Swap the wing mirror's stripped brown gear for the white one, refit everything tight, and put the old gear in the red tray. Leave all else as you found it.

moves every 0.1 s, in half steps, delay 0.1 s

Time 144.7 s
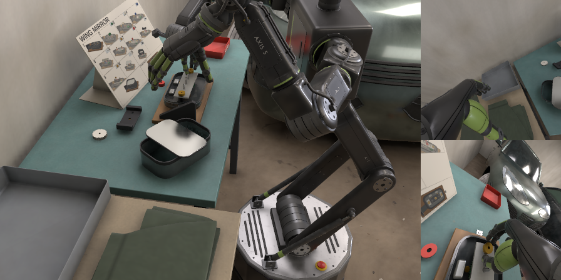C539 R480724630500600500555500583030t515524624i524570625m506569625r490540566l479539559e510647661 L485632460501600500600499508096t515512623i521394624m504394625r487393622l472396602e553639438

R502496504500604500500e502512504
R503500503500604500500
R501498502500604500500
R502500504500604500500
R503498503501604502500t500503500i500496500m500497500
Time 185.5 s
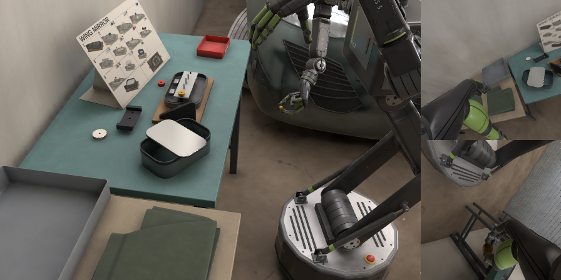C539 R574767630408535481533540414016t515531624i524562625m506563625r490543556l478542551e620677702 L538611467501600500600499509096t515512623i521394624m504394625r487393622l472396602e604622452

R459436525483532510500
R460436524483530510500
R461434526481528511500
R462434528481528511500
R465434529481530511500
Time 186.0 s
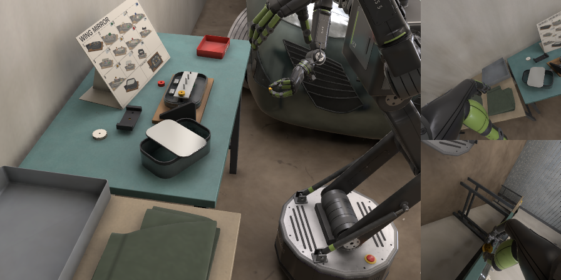C539 R563750637403526503504525403016t515531624i524562625m506563625r490543556l478542551e620669704 L538611467501600500600499509096t515512623i521394624m504394625r487393622l472396602e604622452

R465434531481530511500
R468434532481530513500
R465438531481528513500
R455446533485522511500
R440456533488516507500
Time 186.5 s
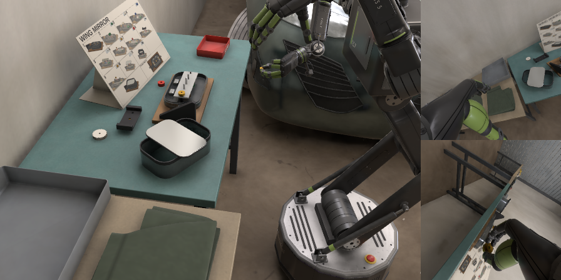C539 R553732646405519525475506403016t515531624i524562625m506562625r490543556l478542551e620662705 L538611467501600500600499509096t515512623i521394624m504394625r487393622l472396602e604622452

R424476531493510505500
R412496528
R410510524
R414518523
R426522520
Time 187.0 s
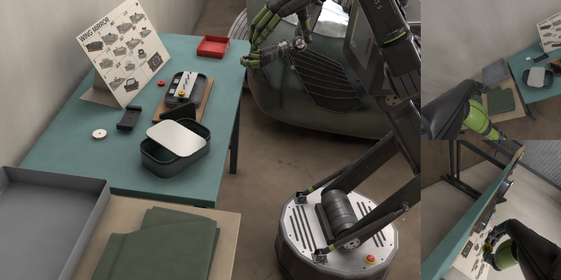C539 R532728655407517532468500405016t515531624i524562625m506562625r490543556l478542551e618663704 L538611467501600500600499509096t515512623i521394624m504394625r487393622l472396602e604622452

R437522517
R451522513
R461518511
R471514508
R479510507
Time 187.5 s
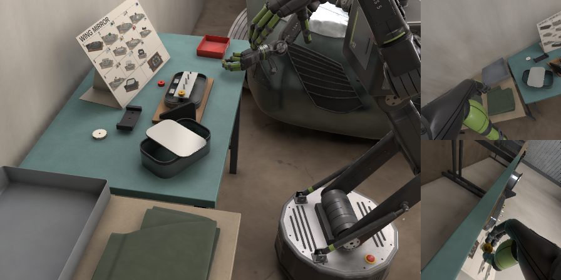C539 R516734659407517532468500405016t515531624i524562625m506562625r490543556l478542551e614673702 L538612467501600500600499509096t515512623i521394624m504394625r487393622l472396602e604622452

R489504505
R498500501
hold
hold
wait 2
R504496498
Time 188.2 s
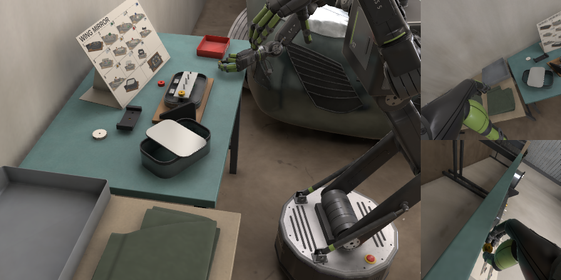C539 R512735660407517532468500405016t515531624i524562625m506562625r490543556l478542551e613676701 L538611467501600500600499509096t515512623i521394624m504394625r487393622l472396602e604622452

hold
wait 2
R503500501
R503502501
R502504499
R502504499
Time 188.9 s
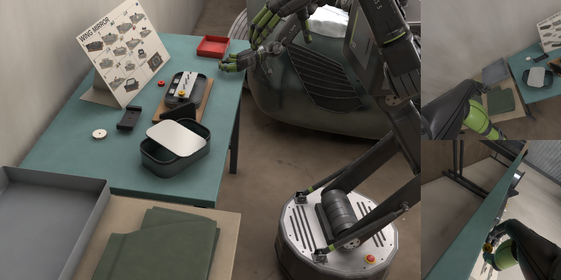C539 R513736660407517532468500405016t515531624i524562625m506562625r490543556l478542551e613676701 L538611467501600500600499509096t515512623i521394624m504394625r487393622l472396602e604622452

R502504499
R502504499
R502504499
R503504501
R503504501t502520493i497486494
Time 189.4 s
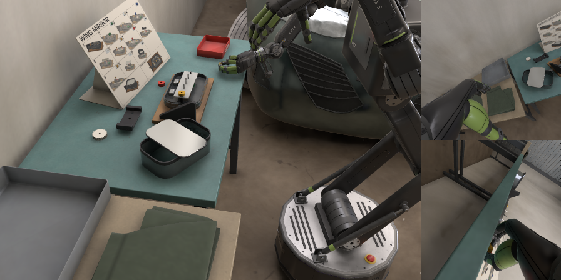C539 R513737660407517532468500405016t515531624i524562625m506562625r490543556l478542551e613677700 L538612467501600500600499509096t515512623i521394624m504394625r487393622l472396602e604622452

R500504500
R500504500
R502504499
R502504499t502522493i499487496
R502504499
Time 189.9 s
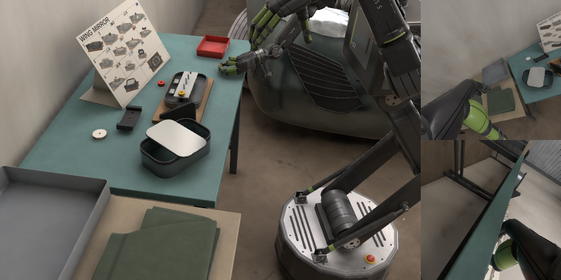C539 R513739660407517532468500405017t515530624i522561625m506562625r490543556l478542551e612678700 L538612467501600500600499509096t515512623i521394624m504394625r487393622l472396602e604622452

R503502501e493498499
R503502501
R501504502
R502506499
R502498499
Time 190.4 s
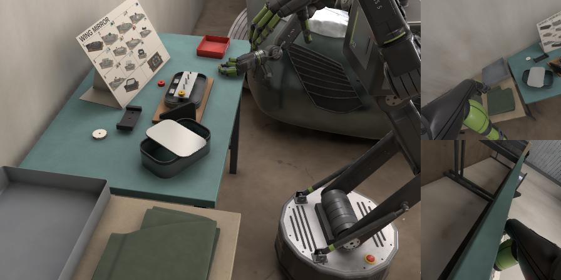C539 R513740660407516532468500405016t515530624i523561625m506562625r490543556l478542551e611679699 L538612467501600500600499509096t515512623i521394624m504394625r487393622l472396602e604622452

R503496501
hold
hold
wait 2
Rt502517494i498490496m500493497
Rt501507499i499496499m500497499
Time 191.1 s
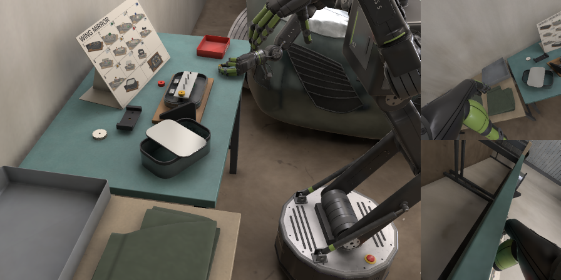C539 R513740660407517532468500405016t514530624i524561625m506562625r490543556l478542551e612678700 L538612467501600500600499509096t515512623i521394624m504394625r487393622l472396602e604622452

Rt500499500i500501500m500501500
Rt500497500i500503500m500503500
Ri500503500m500503500
hold
Rt500497500i500506500m500503500
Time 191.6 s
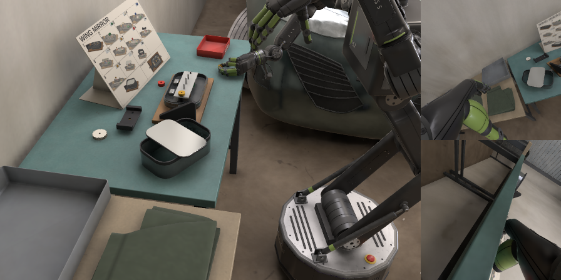C539 R513740660407517532468500405022t514527624i523563625m506565625r490543556l478542551e612678700 L538612467501600500600499509096t515512623i521394624m504394625r487393622l472396602e604622452

Ri500507500m500503500r500500503l500499501
Ri501507500m500503500r500498506l501498505
Ri501505500r500499504l500498504
Rt501498500i501505500m500503500r500498505l500499506
Rr500499504l500499504
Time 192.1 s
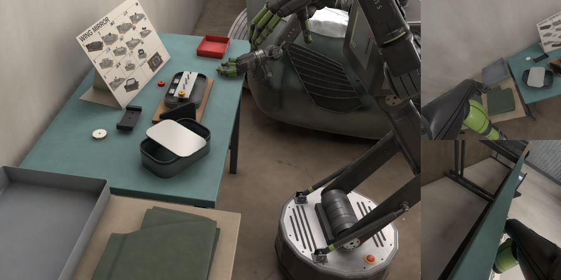C539 R513740660407517532468500405030t514524624i524570625m506569625r490542561l479540554e612678700 L538612467501600500600499509096t515512623i521394624m504394625r487393622l472396602e604622452

Rr500498503l501499504
Ri500502501r500500502l500500502
Rr500500502l500500501
Ri500501501
Ri500500501
Ri500499500
R500494500499500498500
